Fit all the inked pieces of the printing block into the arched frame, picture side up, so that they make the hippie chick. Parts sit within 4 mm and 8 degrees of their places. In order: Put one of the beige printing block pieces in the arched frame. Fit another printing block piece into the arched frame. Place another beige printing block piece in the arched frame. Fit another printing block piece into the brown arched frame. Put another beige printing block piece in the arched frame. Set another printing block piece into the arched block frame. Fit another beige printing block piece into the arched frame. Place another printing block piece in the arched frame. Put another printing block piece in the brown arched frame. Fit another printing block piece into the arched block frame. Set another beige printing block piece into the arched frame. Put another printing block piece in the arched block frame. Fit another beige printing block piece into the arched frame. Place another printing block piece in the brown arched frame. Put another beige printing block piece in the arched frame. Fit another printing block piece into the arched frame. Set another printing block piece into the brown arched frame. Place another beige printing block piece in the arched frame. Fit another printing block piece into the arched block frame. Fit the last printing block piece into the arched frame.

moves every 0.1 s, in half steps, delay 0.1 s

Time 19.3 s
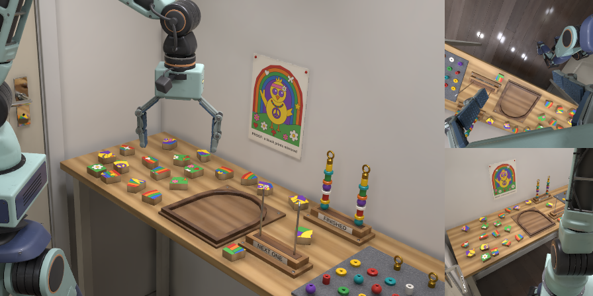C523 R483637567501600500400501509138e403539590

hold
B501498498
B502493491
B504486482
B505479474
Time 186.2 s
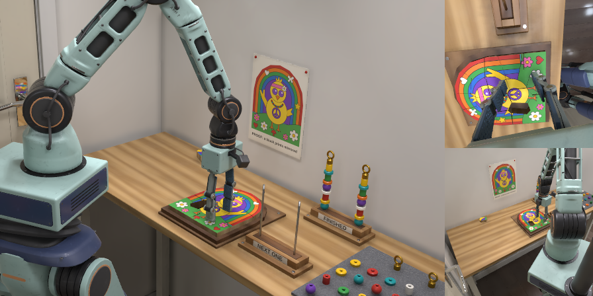C523 R507700615500600500439500421060e466555598

R500480500
R498464506
R496462532500512500503
R494470565500526500500
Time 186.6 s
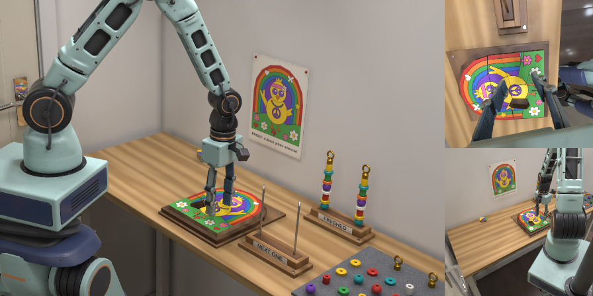C523 R507694618500600501436501423060e461551599

R491482596499538502500
R489492614501548503500
R489498622502552501500
R486500624502552501500
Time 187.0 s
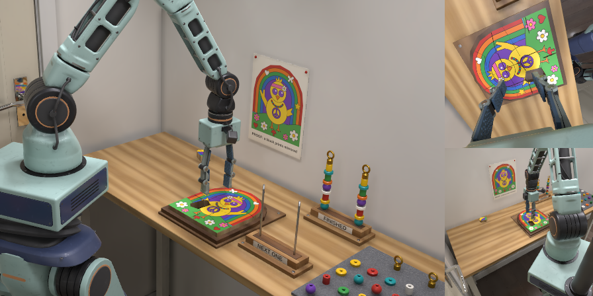C523 R505691638499600501417500444063e459551609

R486500624502554501500
R488500624504554499500
R487502620504552499500
R487500622503552499500
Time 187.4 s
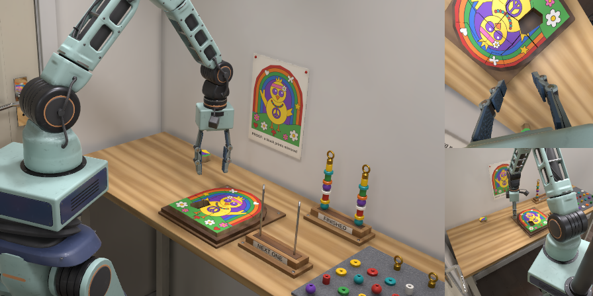C523 R501691669500600503401500486063e455557628

R486500624503554499500e471532577
R486500624504554499500e470536574
R489500620504552499500
R490500618503552499500
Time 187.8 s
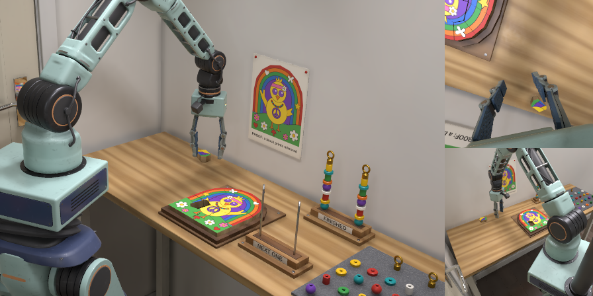C523 R498691692501600505402500522063e451563641

R488504610503554499500
R488506597503552499500
R492508573502546501500
R493510555502538501500
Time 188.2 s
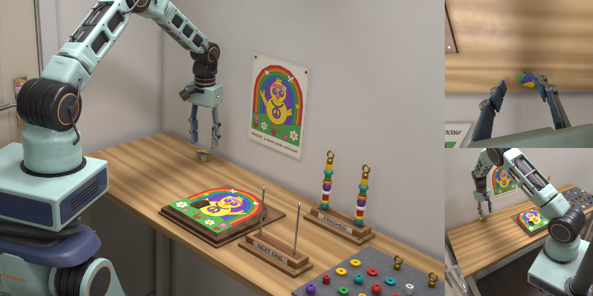C523 R495692715503600504418500557063e445573655

R497514535503528499500
R499512516501516498500
R500506506500508500500
hold
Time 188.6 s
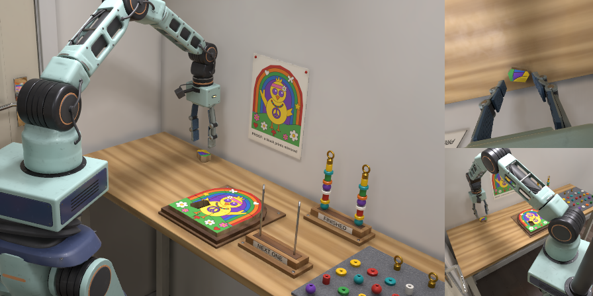C523 R495695722503600504430500571063e443580661

hold
R501500498
R501502498
R500516500
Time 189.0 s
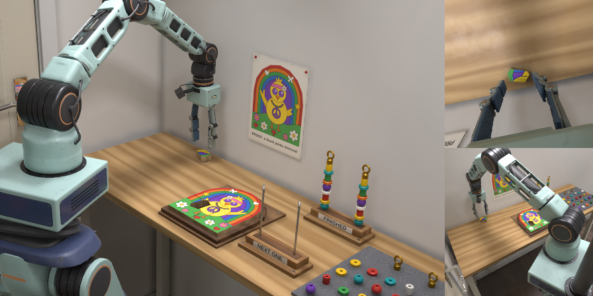C523 R495695721503600504430499572063e443580661

R500528500
R500534500502500501500
R500532500
R500524500
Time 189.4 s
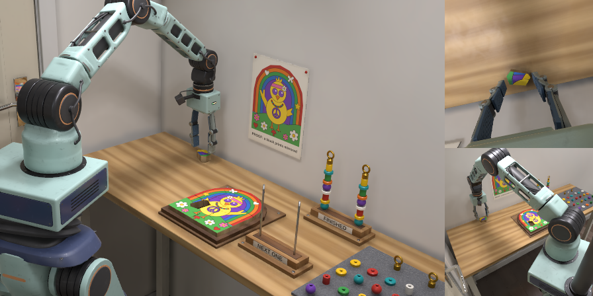C523 R495700721503600505430499572063e444583662

R499514502
R500506500
hold
hold
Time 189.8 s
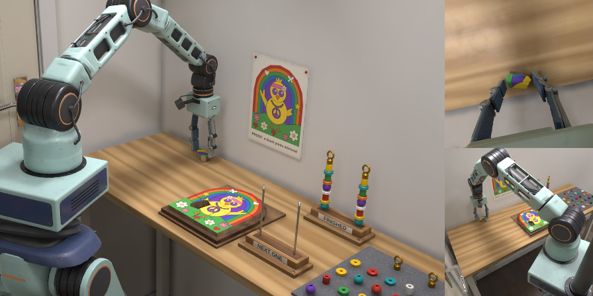C523 R495703722503600505430499572063e445585663

R500502500
hold
hold
R500500500500500500486
hold
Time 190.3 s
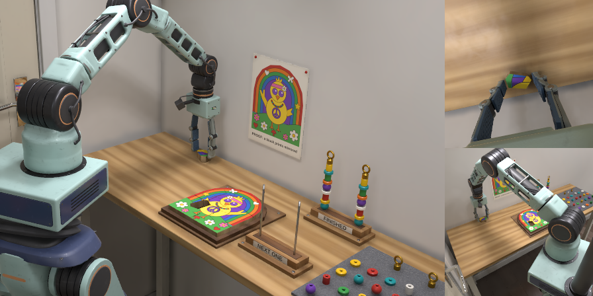C523 R495703722503600505430499572063e445585663

hold
hold
R500496500
R500480500
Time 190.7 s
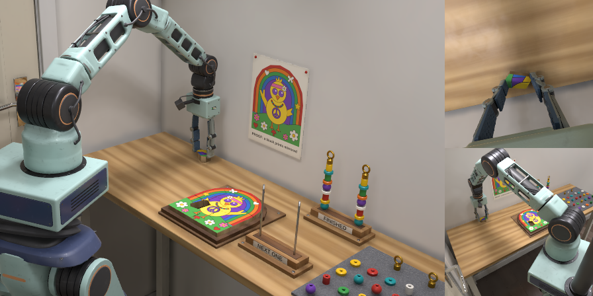C523 R495703722503600505430499572053e445585663

R499460496499500497495
R499446477499510497500
R498440453500522500500
R500454420499536502500
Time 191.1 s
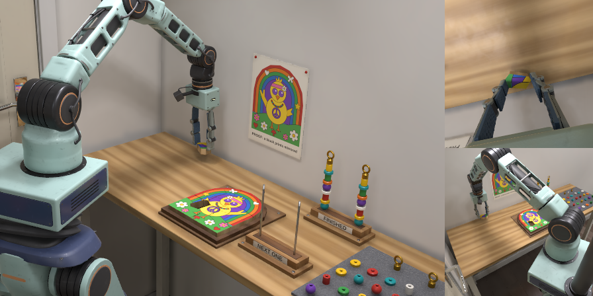C523 R495693717505600505436499577053e441576659

R501472391499544502500
R499488378499546502500
R498496374497548501500
R500500374497548501500
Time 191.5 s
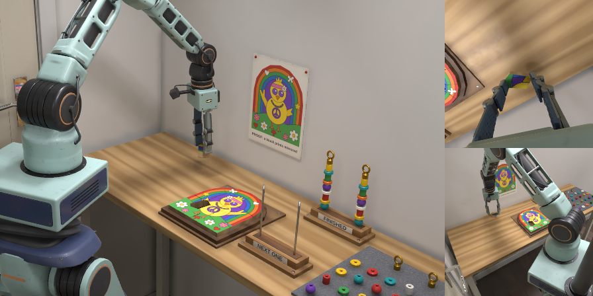C523 R495689691505600503466499594053e438562649

R498500374497550501500
R499500376497548501500
R499500378497546501500
R499500378497546501500
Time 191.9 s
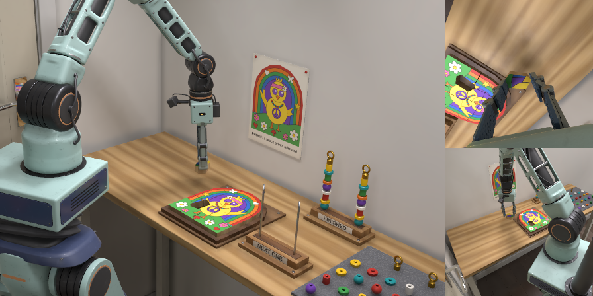C523 R495689667505600501498499600053e437556641

R499502378498546499500
R500506389498548499500e505486477
R500508406497546501500e509494486
R500512427497542501500e512502495
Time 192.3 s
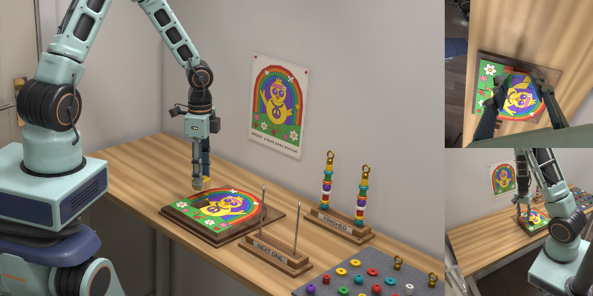C523 R495690642505600499533499594053e438551633

R500516446498536499500
R500518468498524499500
R500516485500514500500
R501510496500506500500
